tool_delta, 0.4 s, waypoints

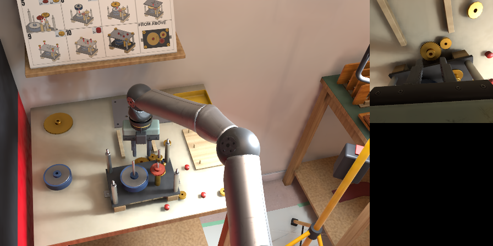R -77 1036 794, 1 99 -13, 100 0 8, 34. Base. Camera 1100, 5 74 67, 100 -6 0

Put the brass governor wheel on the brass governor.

R501498544500499501500
